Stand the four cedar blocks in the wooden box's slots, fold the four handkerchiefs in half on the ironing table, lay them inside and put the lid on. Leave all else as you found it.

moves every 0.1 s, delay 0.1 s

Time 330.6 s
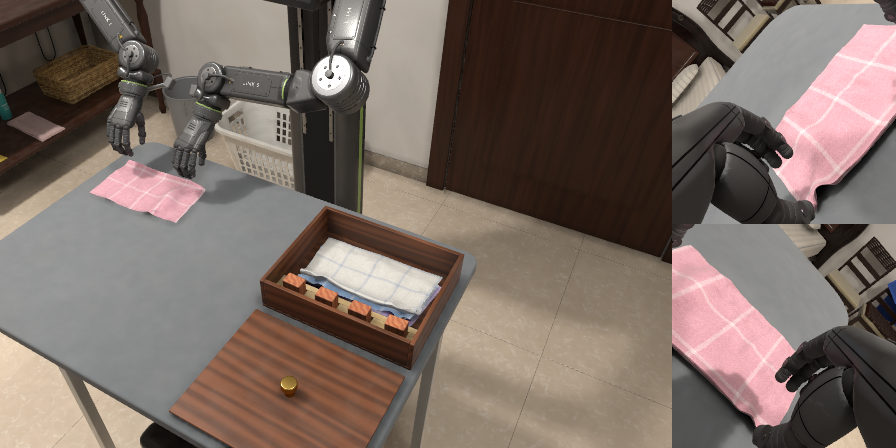C542 R384699543499600498465498406039t512513604i517565605m503565605r489566602l477567592e355612615 L421699523499600498562502579038t512486604i518435605m503435605r490435602l476433592e505641511

R501518497 L500518500500498500500
R501520498500498501500 L501520500500498500500
R501519499 L502519501e497505505
R501515499 L502515501
R501511500 L501511501
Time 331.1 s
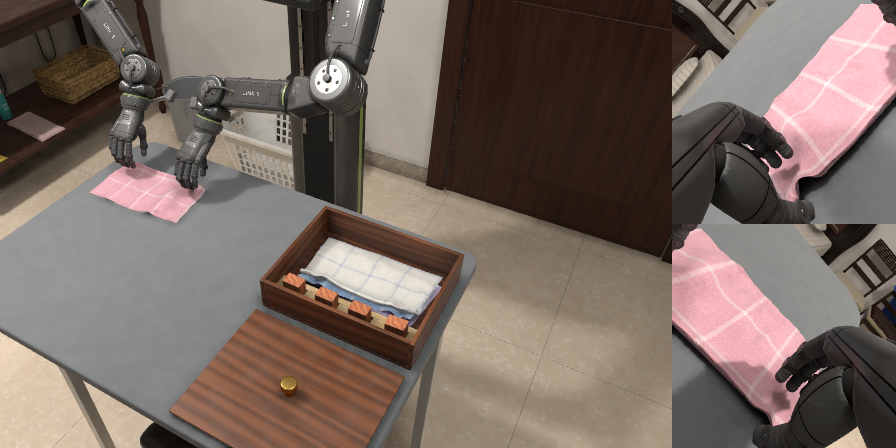C542 R384707542499600498468498405039t512513604i517565605m503565605r489566602l477567592e357617612 L421707523499600498560502580038t512486604i518435605m503435605r490435602l476433592e504644513

L501506500
hold
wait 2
R501500500
R501501500 L501501500
L501503500
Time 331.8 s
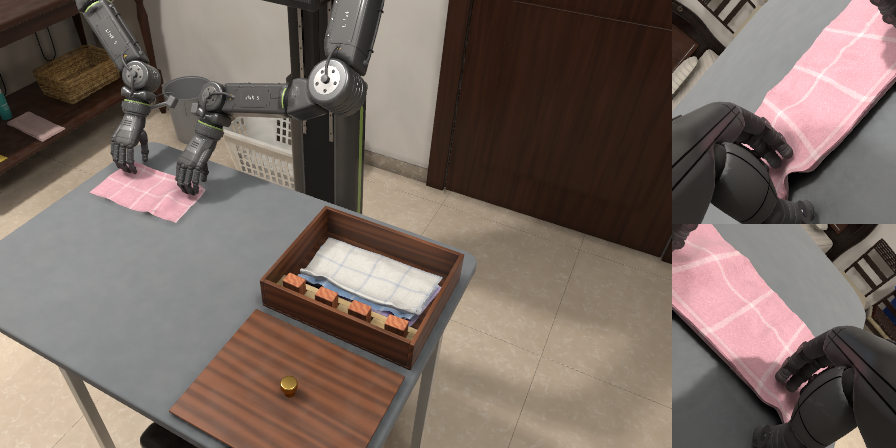C542 R384710542499600498468498405039t512513604i517565605m503565605r489566602l477567592e357618612 L421710523499600498560502580038t512486604i518435605m503435605r490435602l476433592e504645514

L501503501
R501500501 L502503501
R501501501 L502503501
L502504500
R501502500
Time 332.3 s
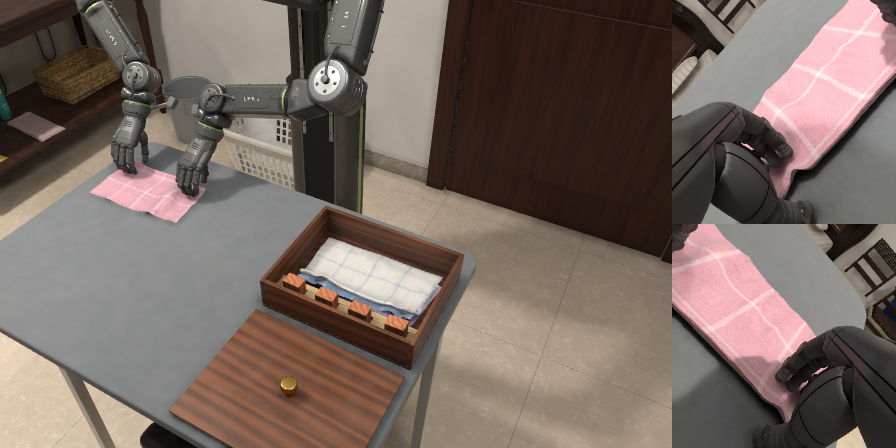C542 R384710542499600498468498405039t512513604i517565605m503565605r489566602l477567592e357619612 L421711523499600498560502580038t512486604i518435605m503435605r490435602l476433592e503645514

L501503500t501501501m500500501
R501501500
hold
hold
Rt501505500i500495500m500495500r500495500l500496500 Lt501495500i500505500m500505500r500505500l500504500
L502503501
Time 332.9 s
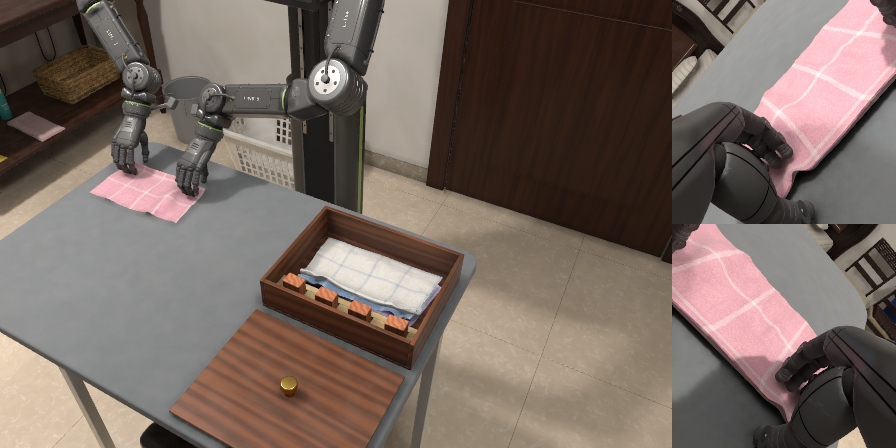C542 R384710542499600498468498405037t512514604i517563605m503563605r489563602l477565592e357619611 L421710523499600499560502580036t512486605i518438605m503437605r490437602l476435592e503645514

Ri500495500m500495500r500495500 Li500505500m500505500r500505500l500504500
Rt501505500i500495500m500495500r500495500l500497500 L502502500t501494500i500504500m500505500r500505500l500505500
Rt501505500i500495500m500495500r500495500l500496500 Li500504500m500505500r500505500l501505500
Rt500505500i500495500m500495500r500495500 Lt500494500i500504500m500505500r500505500l501505500
Rt500506500i500494500m500495500r500495500l500496500 Lt500493499i500504500m500505500r500505500l500505500
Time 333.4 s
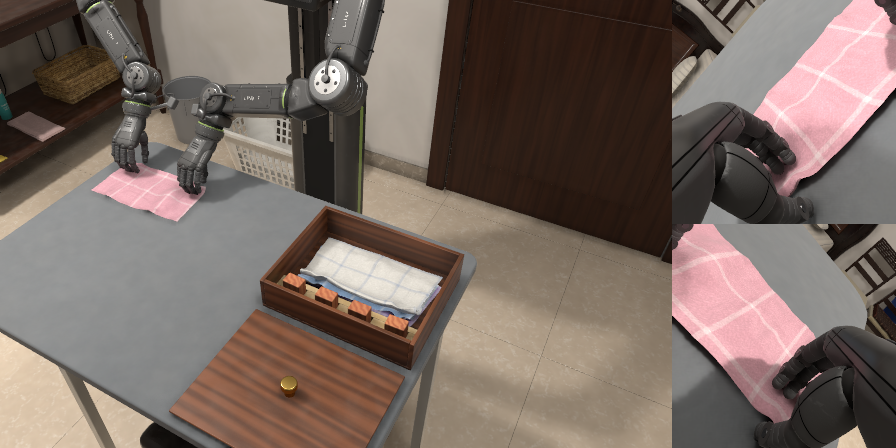C542 R384710542499600498468498405027t512517605i517556606m504556605r489556602l477560592e357619611 L421710523499600499560501580027t512483605i518443605m503443605r490444602l477442592e504645514

Rt500506500i500494500m500495500r500495500l500495500 Lt500493499i500504500m500505500r500505500l500505500
Rt500506500i500494500m500495500r500495500l500495500 Lt500493500i500505500m500505500r500505500l500505500
Rt500507500i500494500m500495500r500495500l500494500 Lt500495500i500505500m500505500r500505500l500506500
Rt500508500i500493500m500495500r500494500l500494500 Lt500495500i500505500m500505500r500505500l500506500
Rt500509499i500493499m500494499r500494500l500494500 Lt500494500i500505500m500505500r500506500l500506500
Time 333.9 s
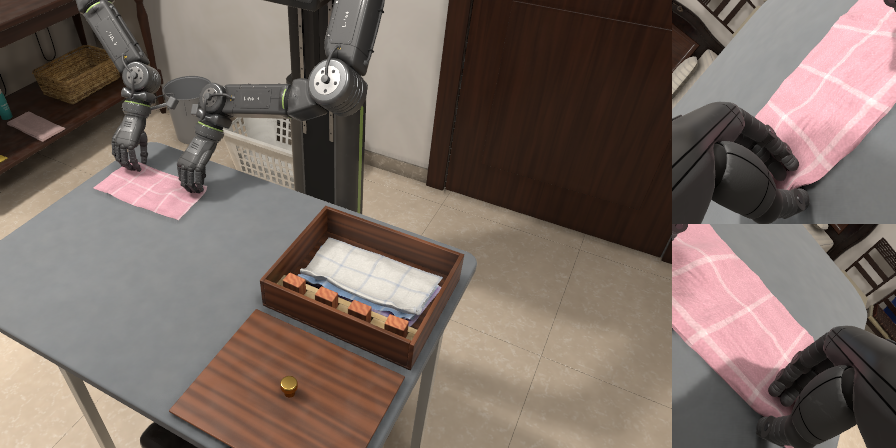C542 R384710542499600498468498405015t512521605i517549606m504548606r489548602l477552592e357619611 L421710523499600498560502580014t512476605i518450605m503450605r490452602l477450592e504645514

Rt501509499i500492499m500494500r500494500l500494500 Lt500493500i500506500m500505500r500506500l500506500
Rt501509499i500493499m500495500r500494500l500494500 Lt500493500i500506500m500505500r500506500l500506500
R500502500i500494498m500495500r500494500l500494500 Lt500492499i500507499m500506499r500506500l500506500
Rt500507500m500495500l500494500 L501503500t500491499i500507499m500506500
R501503501t500507499m500499499l501495499 Lt500491499i500506498m500505500
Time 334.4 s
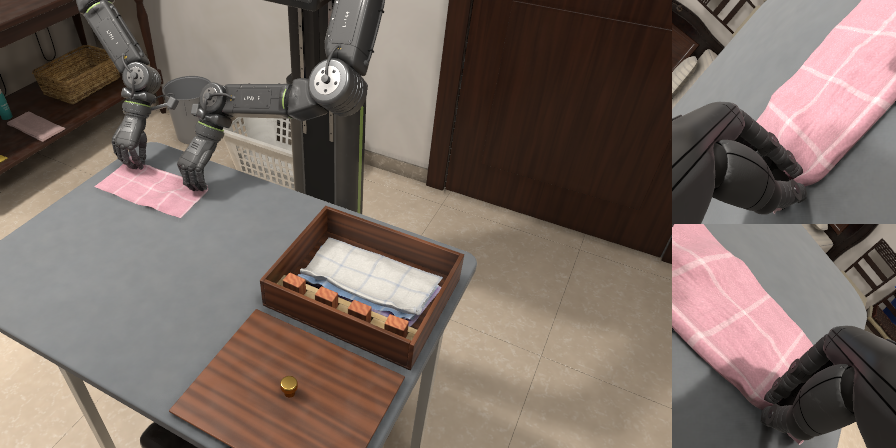C542 R384710542499600498468497405000t513529606i518541605m503542606r489539603l476542592e357619611 L421710523499600499560502580000t512470606i518458606m503458606r490461603l476460592e504645514

Rt500506499i500499500m500498499 Lt500492499m500505500
R501503501t501518493i499493497m500494497 Lt501488497i499506498m500503499
R500502501t504530485i498486493m501490495 Lt503473489i498513494m501508496
R500502500t506539476i498480489m501488493 Lt506460478i497520489m502511493
Rm502489494 Lt507457474i497523487m502512493
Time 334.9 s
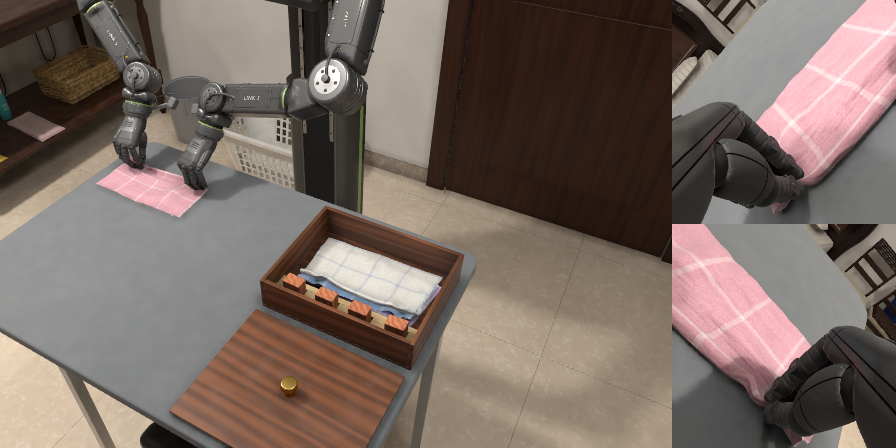C542 R385710542499600498468498405000t512532605i518541605m503540605r489539603l477540591e357619611 L421710523499600499560502580000t512468606i517459605m503460605r490462603l476460592e503645514

Rt506538477 Li497523487
Lt506460475
hold
R500502501
Lt506462476
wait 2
R500499499 L501499499499500500500
R499495498 L500496497
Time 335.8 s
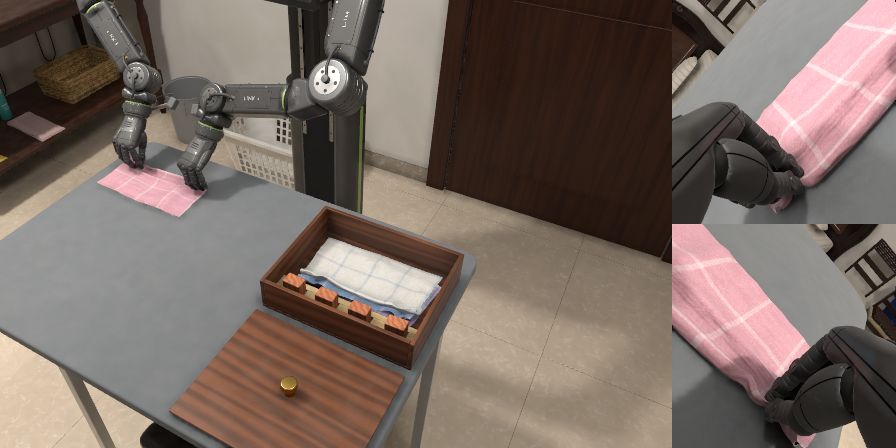C542 R384710542499600498468498405000t512532605i518541605m503541605r489539603l477540591e357619611 L421710523499600498560502580000t512465605i518459605m503460605r490462603l476460592e503645514

R498491497499501500500 L499491495498500501500
R498486496498501501500 L499487495
R498483495497501501500 L498483494498500502500
R498480493497500501500 L497480493498500502500
R496477491497500501500 L495477490497501502500
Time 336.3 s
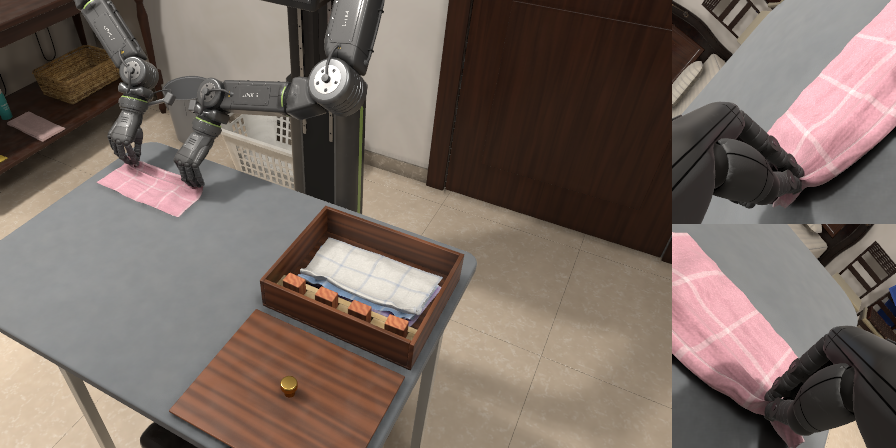C542 R383705540498600495467495406000t512533604i518542605m503541606r489539603l477540591e356616613 L420705520497600496560505580000t512464605i518459605m502460605r490462603l476460592e504643512

R495475488497501501500 L494475488497501502500
R494473485497501501500 L492474485497501502500e497486489
R492471482497501501500 L491472482497500503500e496485488
R491470481497500501500 L491470480497500503500e496484488
R491469480496500501500 L491469479497501503500
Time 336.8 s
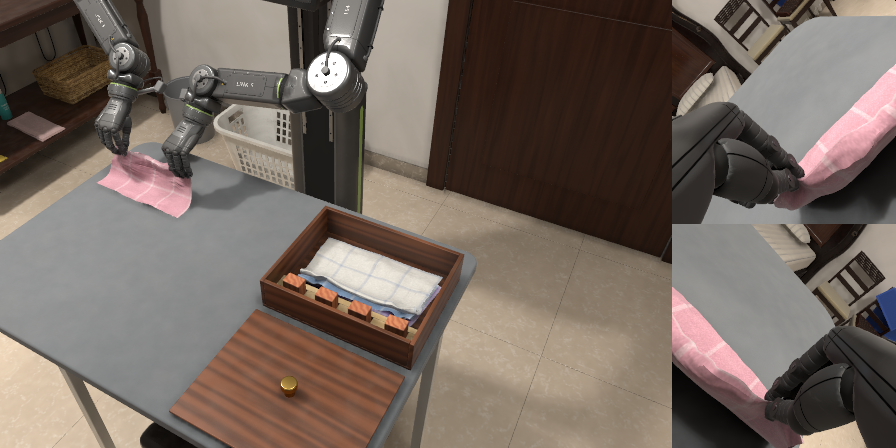C542 R379691532497599490466490407000t512533604i518542605m503541606r489539603l477540591e354611613 L415691512493599491560512579000t510462604i518459605m502458606r490462603l476460592e503637508

R492468480496500502500e497485494 L492469479497501502500
R494468480496501502500e497485492 L493469480497501502500
R498469481 L497470481498500502500
R503471481497501501500 L501471481498500502500
R508472482 L507472481
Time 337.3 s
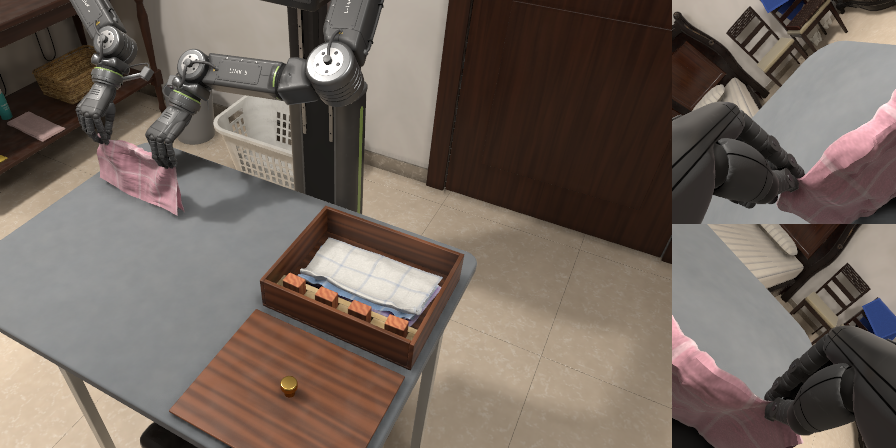C542 R377679523495599486465485407000t512533604i518542605m503541606r489539603l477540591e353605610 L412679503491599488561516578000t510462604i518459605m502458606r490462603l476460592e503631503

R513473482498500501500 L513473482498500501500
R519474483 L519474483e520483487
R525476484 L524476484
R528477485 L528478485
R530480485 L530479485
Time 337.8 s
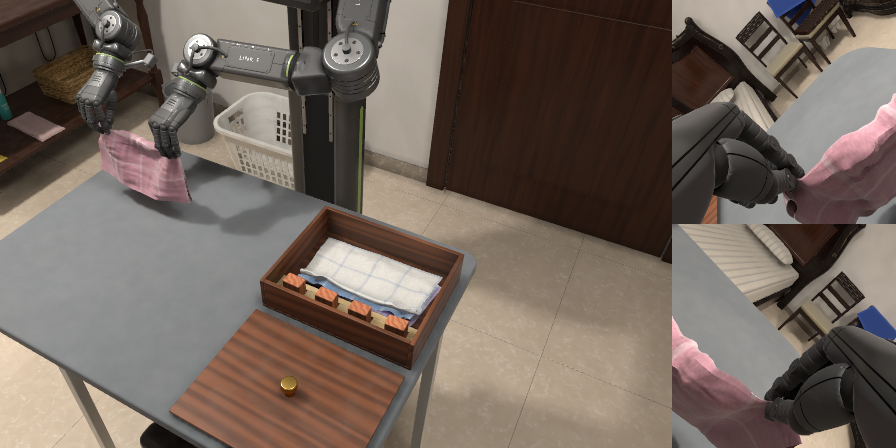C542 R384667515494599484465483408000t512533604i518542605m503541606r489539603l477540591e354602602 L420668495490598486561518577000t510462604i518459605m502458606r490462603l476460592e513624497

R532482486e507495471 L532482486
R533485486 L533485486
R535489487 L534489487
R536492488 L535492488e537486497
R537495489 L537495489500500500500e538488500
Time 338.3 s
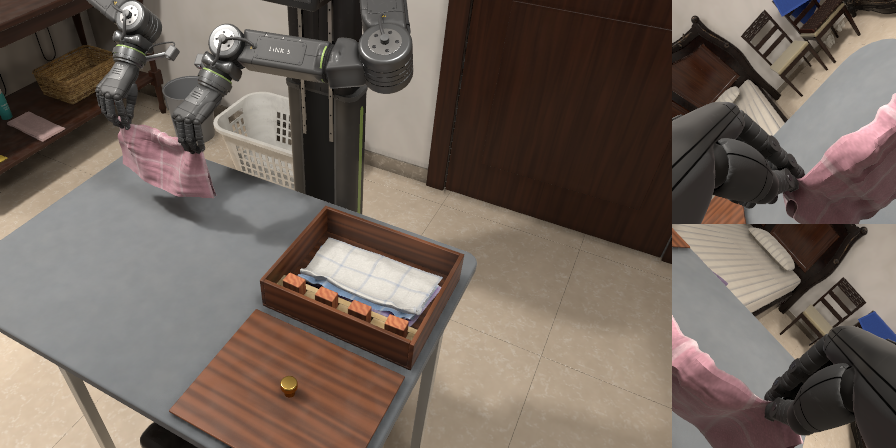C542 R399661509494599484466483408000t512533604i518542605m503541606r489539603l477540591e358601589 L435661489489598486561518577000t510462604i518459605m502458606r490462603l476460592e528619495

R538497489 L538497489e539489503
R539499490 L539498489e540490506
R538499490 L539499490
R538499490e521501468 L538500490
R537499490e523492466 L537500491
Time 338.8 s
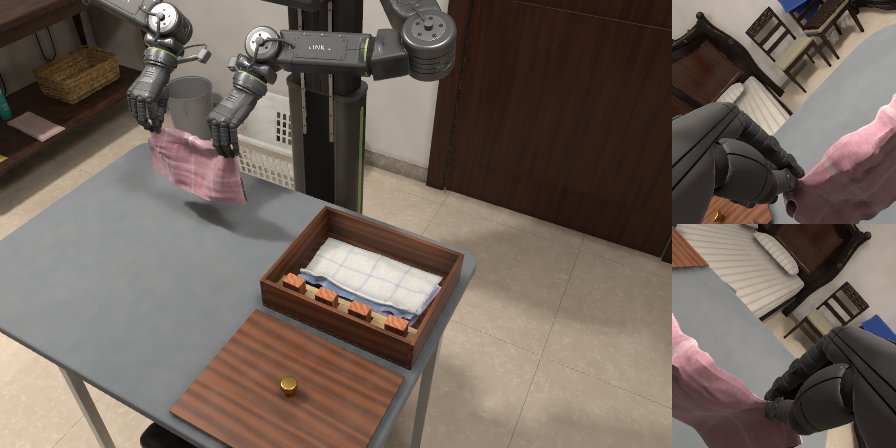C542 R418661503494599484466483408000t512533604i518542605m503541606r489539603l477540591e366604575 L454661483489598486561518577000t510462604i518459605m502458606r490462603l476460592e547614498

R535499491e524484466 L535500491
R533500492e524484469 L534500491
R531499492e526485471 L531500492
R529499493e527485473 L529499493
R527499493e526484476 L527499493
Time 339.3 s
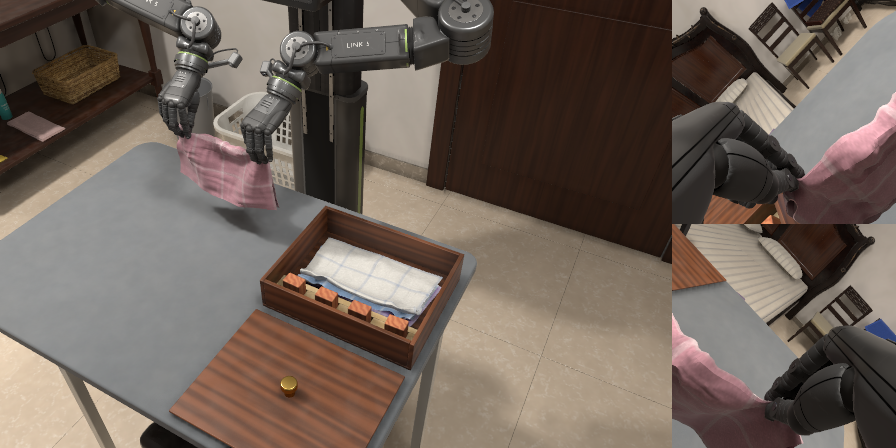C542 R431661499494599484466483408000t512533604i518542605m503541606r489539603l477540591e378597560 L467661479489598486561518577000t510462604i518459605m502458606r490462603l476460592e561608504

R525500494e525486479 L525499494
R522499495e521492484 L523499495
R520499495e518495487 L521500496
R518499496e517498489 L518499496
R517499497e515495490 L516499497
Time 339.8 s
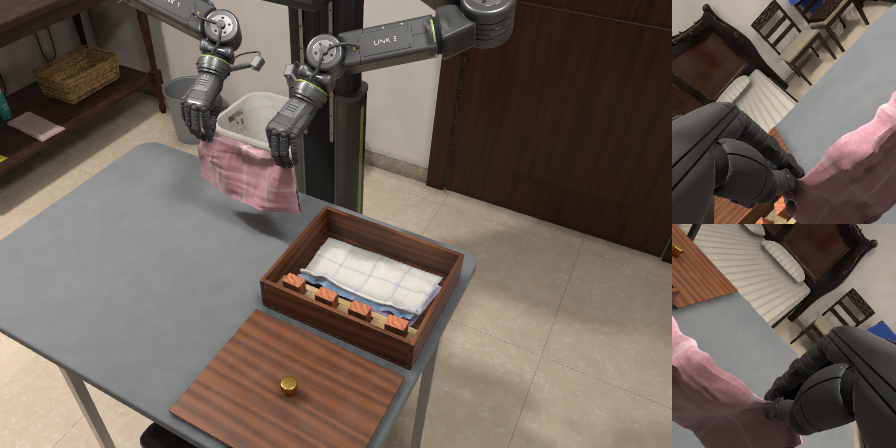C542 R442661496494599484466483408000t512533604i518542605m503541606r489539603l477540591e387593553 L478661476489598486561518577000t510462604i518459605m502458606r490462603l476460592e570604509

R514499498e515493491 L514499497500499500500
R512500498e514493492 L512500498
R510499498e511496494 L510499498
R508499499e507498496 L508499499
R505499500 L505499500
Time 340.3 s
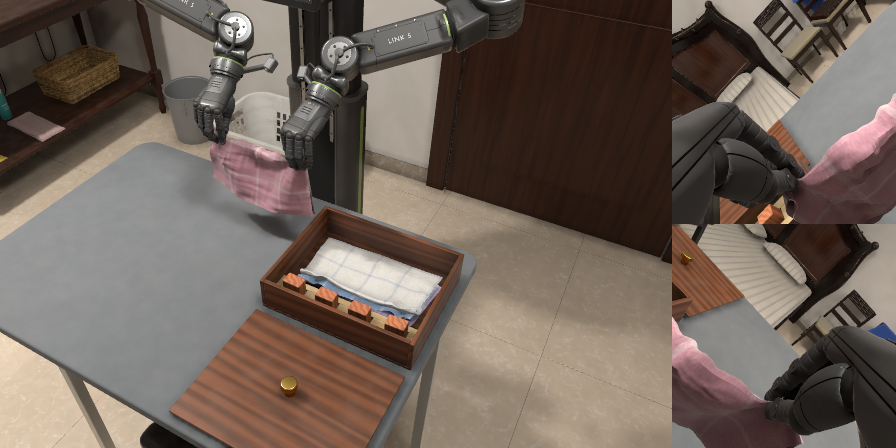C542 R447661494494599484466483408000t512533604i518542605m503541606r489539603l477540591e393591549 L484661474489598486560517578000t510462604i518459605m502458606r490462603l476460592e574601512

hold
hold
hold
hold
hold
R498500503 L498499502
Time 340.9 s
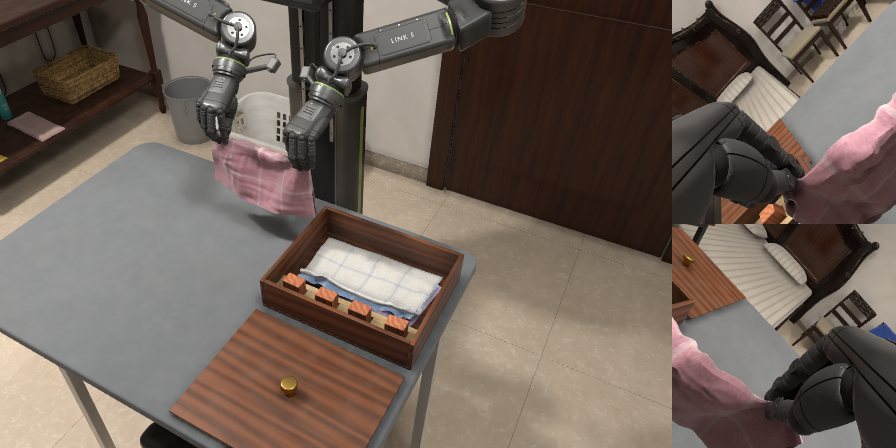C542 R448661494494599484466483408000t512533604i518542605m503541606r489539603l477540591e394591549 L484661474489598486560517578000t510462604i518459605m502458606r490462603l476460592e574601513

hold
hold
L499499502
hold
hold
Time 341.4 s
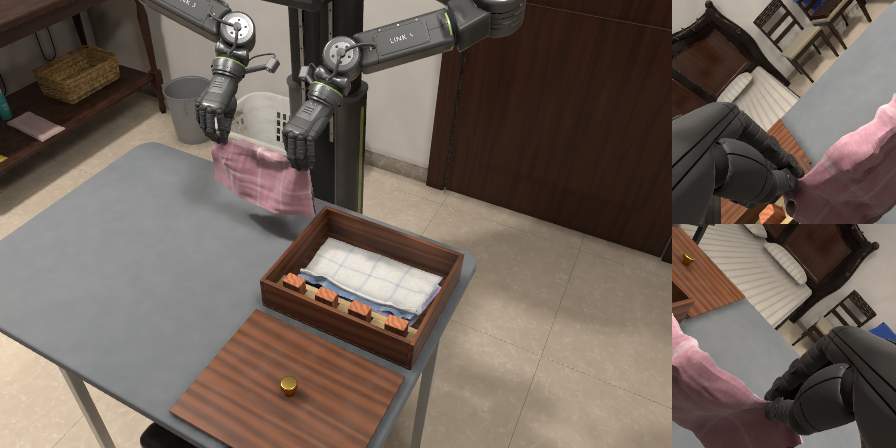C542 R447661494494599484466483408000t512533604i518542605m503541606r489539603l477540591e393591549 L484661474489598486560518578000t510462604i518459605m502458606r490462603l476460592e574601512

hold
B500505500
B500514500
B500525500
B500534500
B500542500
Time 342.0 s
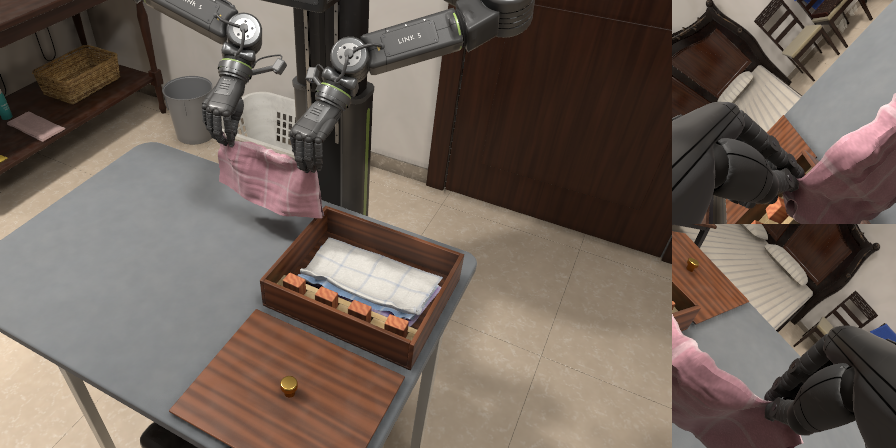C542 R455661490494599484466483408000t512533604i518542605m503541606r489539603l477540591e402591545 L491661470490598486560517578000t510462604i518459605m502458606r490462603l476460592e583601508

B500549500
B500553500
B501555500
B501556500
B500555500
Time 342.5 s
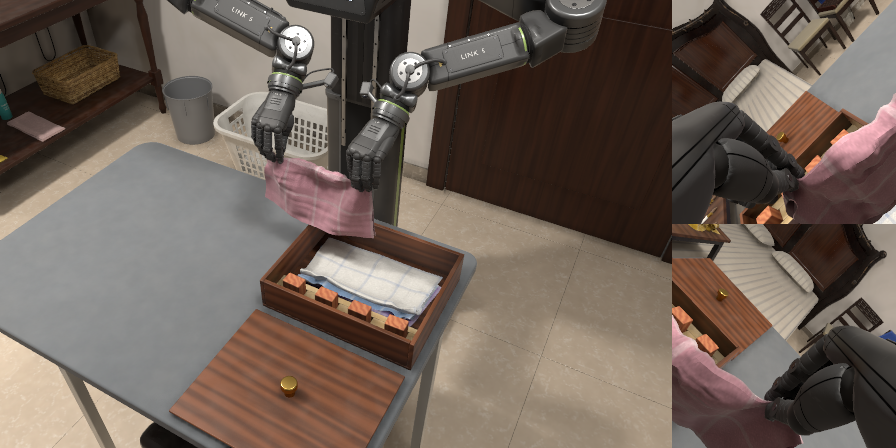C542 R481661475494599484466483408000t512533604i518542605m503541606r489539603l477540591e427591530 L517661455489598486560518578000t510462604i518459605m502458606r490462603l476460592e607601494

B500551500
B500545500
B500539500
B500531500
B500521500
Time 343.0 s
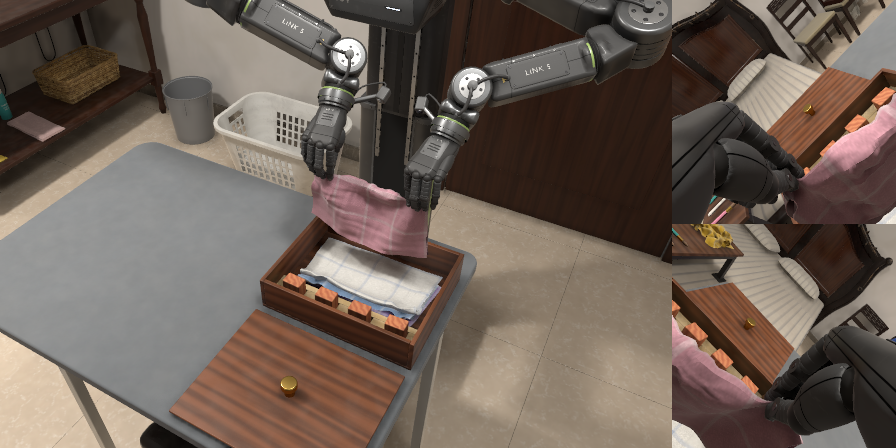C542 R501661464494599484466483408000t512533604i518542605m503541606r489539603l477540591e446591519 L537661444489598486560518578000t510462604i518459605m502458606r490462603l476460592e627601482

B500510500
hold
hold
hold
R502499501500499500500
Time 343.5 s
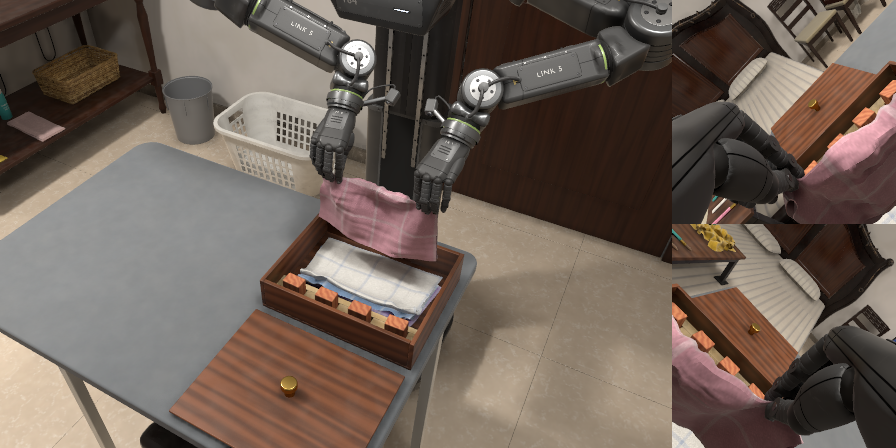C542 R502661463494599484465483408000t512533604i518542605m503541606r489539603l477540591e449591518 L538661443490598486560518578000t510462604i518459605m502458606r490462603l476460592e629601481

hold
hold
hold
hold
hold
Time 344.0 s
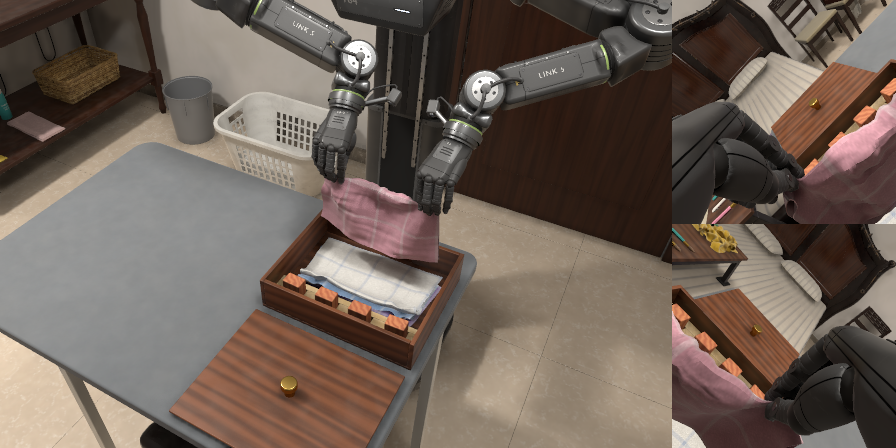C542 R503661463494599484466483407000t512533604i518542605m503541606r489539603l477540591e449591518 L539661443489598486560517578000t510462604i518459605m502458606r490462603l476460592e630601481

hold
R500500501
R500499501
R500500502 L500500502
R501501504 L500502503
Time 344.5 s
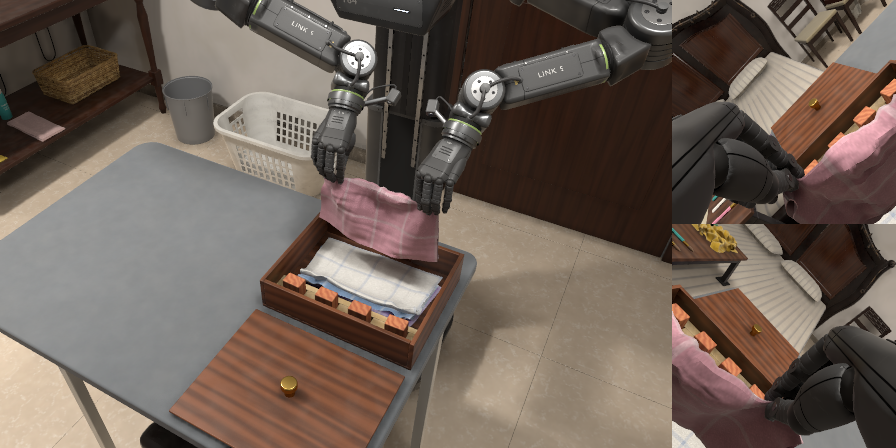C542 R503661463494599484466483407000t512533604i518542605m503541606r489539603l477540591e449591518 L539661443489598486560518578000t510462604i518459605m502458606r490462603l476460592e630601481

R502504505 L501504505
R504508507 L503507507
R505511508 L505510509
R507513510 L507513510501500499500
R508515511501500500500 L508516512
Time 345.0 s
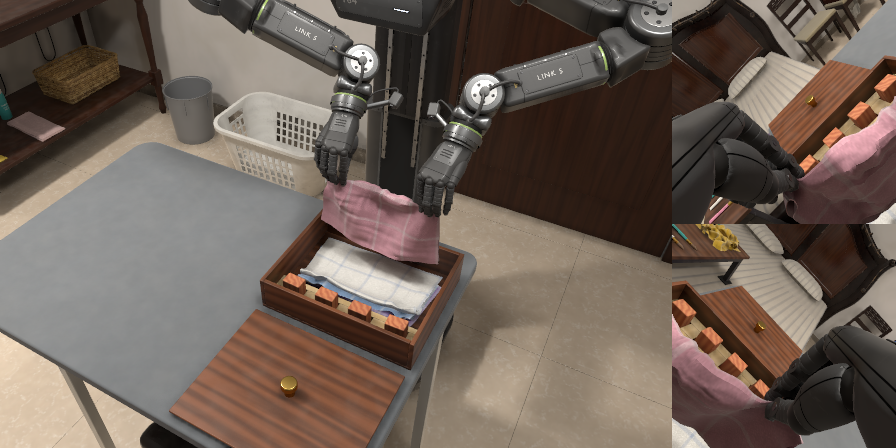C542 R505665466494599484466483407000t512533604i518542605m503541606r489539603l477540591e450594517 L541665445490599487560517578000t510462604i518459605m502458606r490462603l476460592e631602482

R509518513 L509518514501501499500
R509519515501500499500e509512497 L509519515501501499500
R509518517501500499500 L509518517
R508517516502500499500 L508517515502500499500
R505518509 L504518509502500499500
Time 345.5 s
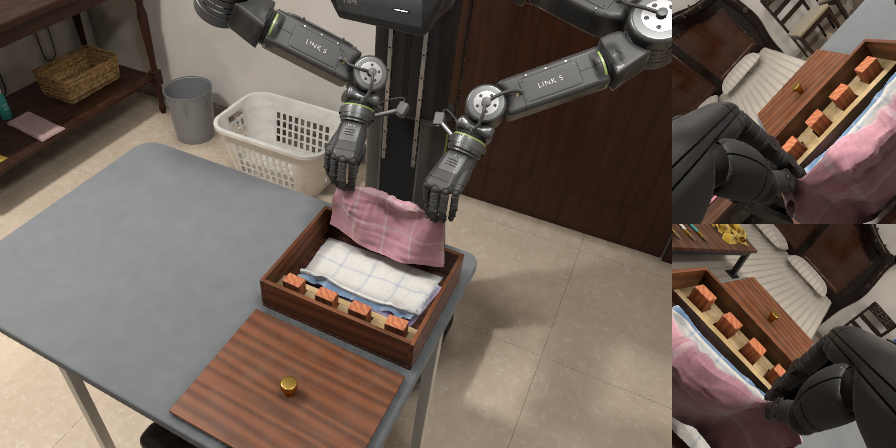C542 R509673471495599486466485407000t512533604i518542605m503541606r489539603l477540591e453600516 L545673451491599488561515578000t510462604i518459605m502458606r490462603l476460592e632603484

R499519501502500499500e504511500 L500519501502500498500
R494519492503500499500e503508500 L495519493502500498500
R491518487503500499500e501507501 L491518487503500498500
R490518485503500499500e501508501 L489517484503500498500
R490518484503500499500e501507501 L490517483503500498500
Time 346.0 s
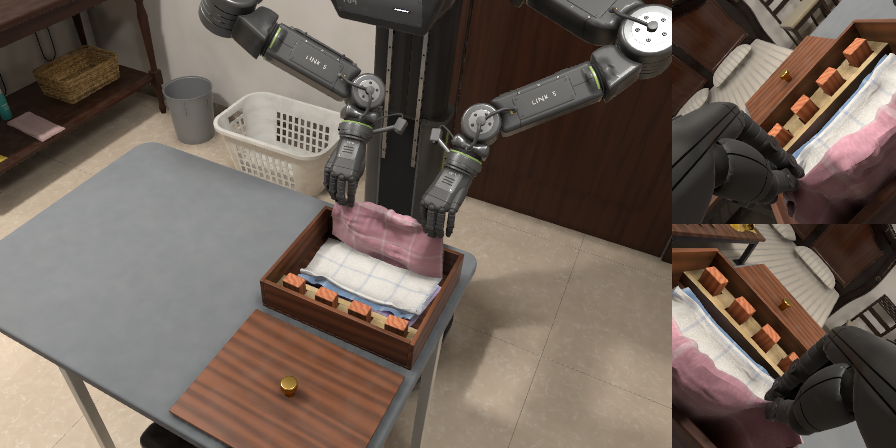C542 R507683467496600491466490406000t512533604i518542605m503541606r489539603l477540591e454604517 L543683447494600493562509578000t510462604i518459605m502458606r490462603l476460592e628608481

R490517484503500498500e502510501 L490517484502500497500
R490516483503500498500e499515504 L490516484502500497500
R489516483503500498500e498520506 L489516484502500497500
R488517484504500499500e499520506 L489517483503500498500
R488517483504500499500e502520505 L489516483503500498500
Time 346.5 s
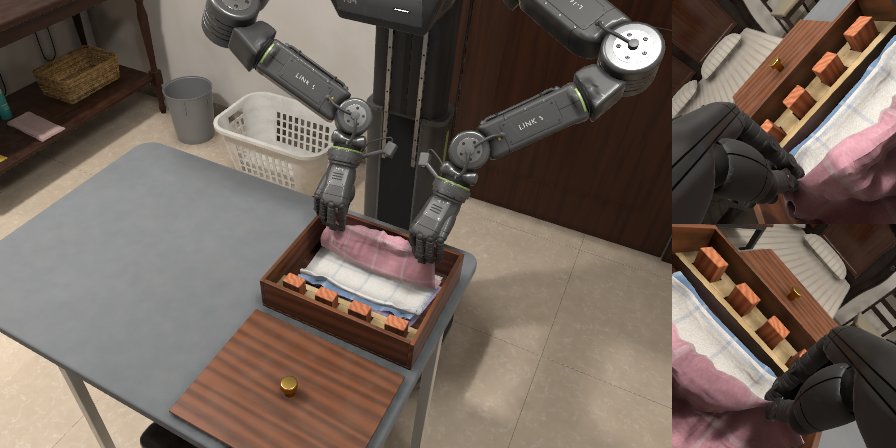C542 R503690460499600497466496406000t512533604i518542605m503541606r489539603l477540591e454610518 L539690440498600497562504578000t510462604i518459605m502458607r490462603l476460592e620613475

R489517483503500499500e504520505 L490516483503500498500
R490516483503500498500e506518504 L490515483503500497500
R490515485503500498500e507518504 L491515484503500497500
R491513487503500499500e507518505 L491513486
R492512488503500499500e508519505 L492511488502500498500
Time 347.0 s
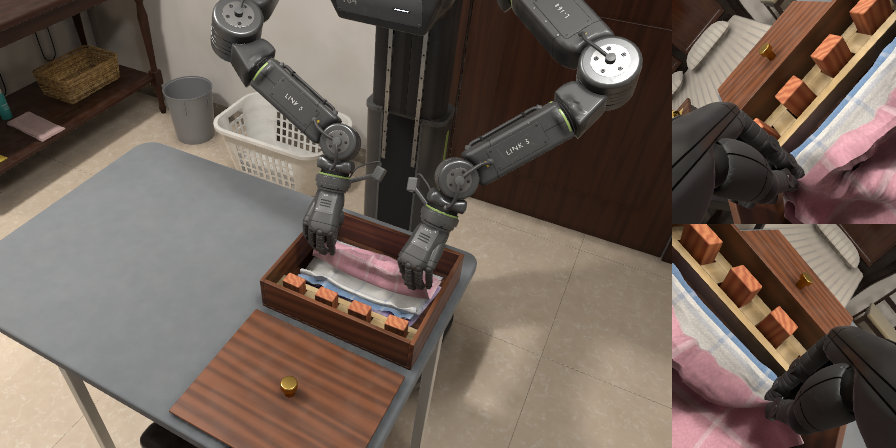C542 R498698452501600503466503406000t512533604i518542605m503541606r489539603l477540591e456619520 L535698432502600502562497578000t510461604i518459605m502458607r490462603l476460592e611616471

R493510490502500499500e508516504 L493509490502499498500
R494508492502500499500e508512503 L494507492502499498500
R495505494e507509502 L496505494
R497504497501500499500e506508502 L497504496501500499500
R498502499
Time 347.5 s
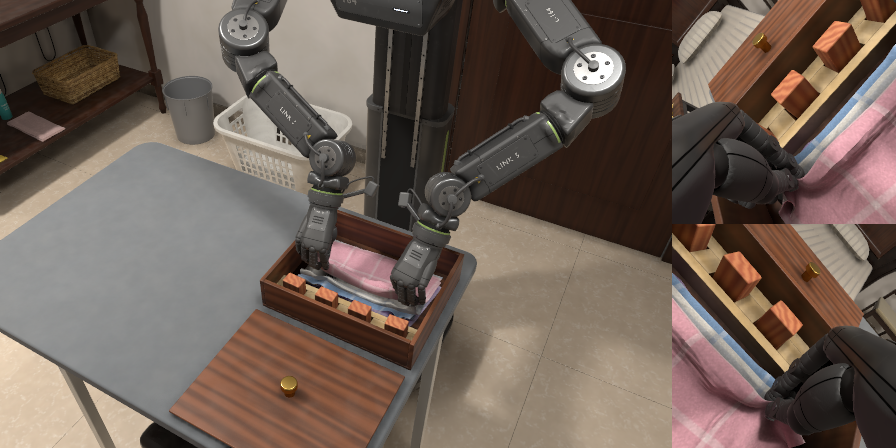C542 R496701448502600506466507406000t512533604i518542605m503541606r489539603l477540591e459624522 L532702428504600505561493579000t510461604i518459605m502458607r490462603l476460592e605618469

L499500500
hold
hold
R500498502499500501500t506535479i498480489 L499498502499500500500t507467479i496521488m502512492
R500497502498501501500t504523488i499490494m500496496r500505500l498505501e500505502 L499498502498500501500t505480489i498511494m502505495r499494500l500496500
R500497502497501501500t502503498i500505500m500508500r500512500l498511501e499507504 L500497502497500502500t503502498i499495499m501492499r499487500l499488500
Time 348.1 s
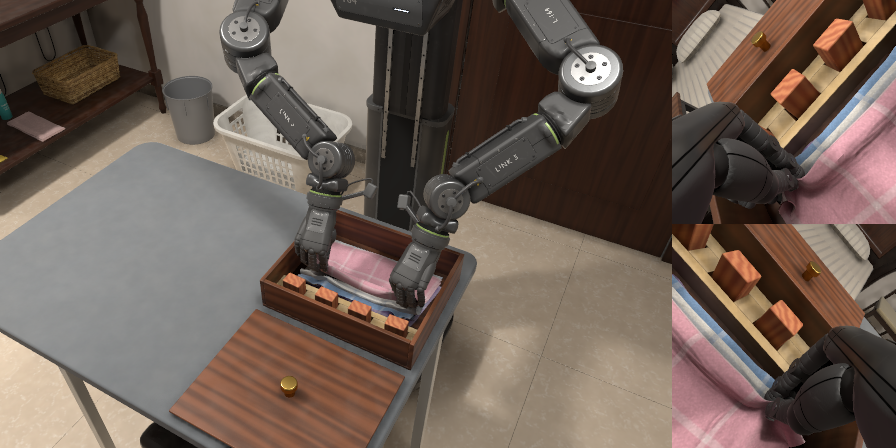C542 R496701448502600505466505406000t512534604i518543605m503542605r489541602l476542592e459625522 L532702428503600504562494579000t511461603i518458605m504456606r489459602l476458592e605618469

R499497502495500502500t501490500i500513501m500511500r500514501l499517501e498508505 L500496502496500503500t502515501i500487500m500487500r499486500l499485501
R499496501494500502500t501487501i500513500m501513500r501509500l501512500 L500495501495500503500t503518502i499485500m500489499r501491500l500489500
R499495500494500502500r500507499l501506499 L499496500495500503500t503516502i499488500m500494499r501493500l500494499
R498495499495500502500t500495501i500503500m500504500r500504499l501502499 L499496499495500503500t500506500i499496500m500499499l501496499
R497495498495500502500t500499500 L498495498496500504500t500501500
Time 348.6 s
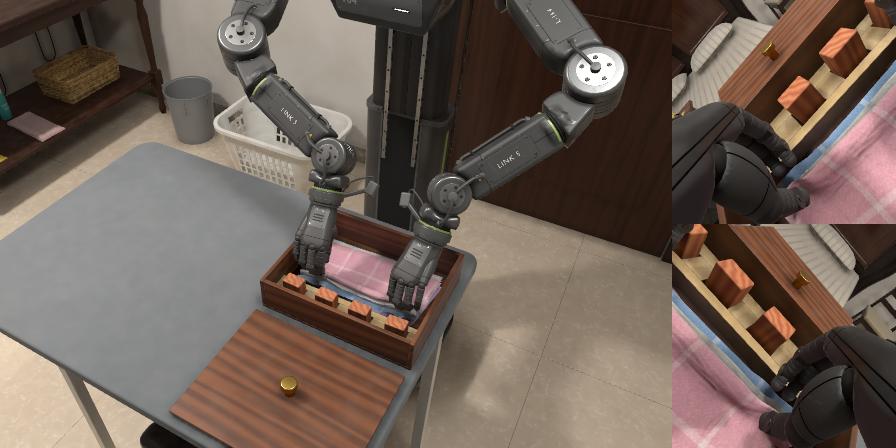C542 R496700447499600498466498406021t513522605i518556605m504556605r489555602l476556592e458627524 L532700427499600498562502579022t513478604i517443605m504444605r490445602l476444592e607619470

R497495497495500502500t500501500i500499500 L498495497496500504500t500499500i500502500
R497495497495500502500 L497495497495500503500t500499500
R497495497495500502500 L497495496495500503500
R496494496495500502500 L496494496495500503500
R496492496495500501500 L496492496496500503500
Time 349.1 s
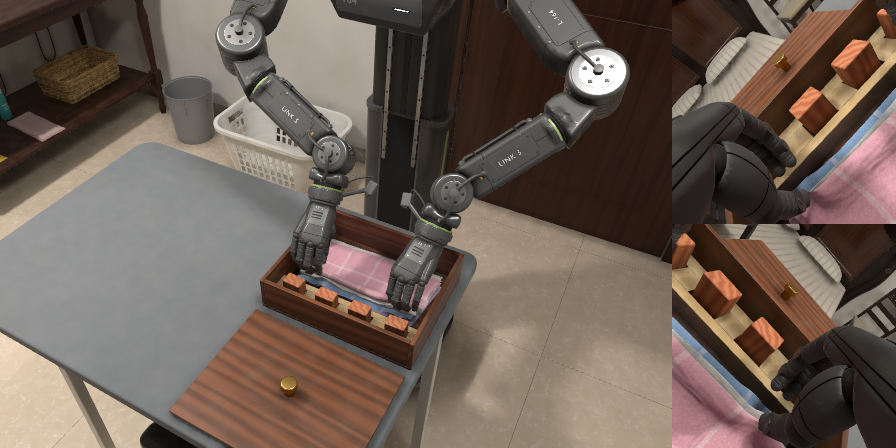C542 R494698445496599490466490407020t513523605i518555605m503556605r489556602l477557592e457627524 L530698425494599491561511578020t513477604i517445605m504444605r490444602l477442592e609620472

R497490496496500501500 L497490496497500502500
R497486497 L497485496
R497482497 L497482497
R498478499 L498478499
R499477500 L499477500e504486496
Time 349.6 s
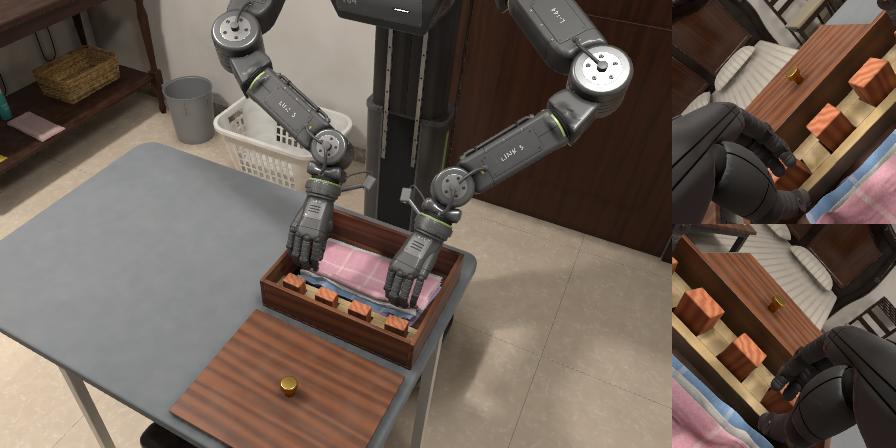C542 R493690443495599487466486407020t513523605i518555605m503556605r489556602l477557591e455624524 L529691422492599489561514578020t513477604i517445605m504444605r490444602l477442592e610618471

R499479502 L500478501
R500483501 L500483502
R500489501 L500489502
hold
hold
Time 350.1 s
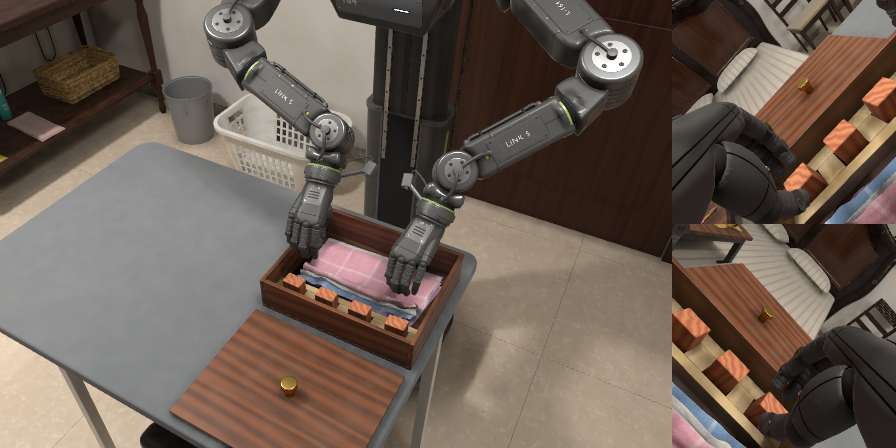C542 R493685443495599487466486407020t513523605i518555605m503556605r489556602l477557591e453622523 L529685423492599489561514578020t513477604i517445605m504444605r490444602l477442592e611614471

hold
B501500500
B507500500
B518500500
B530500500
B539500500
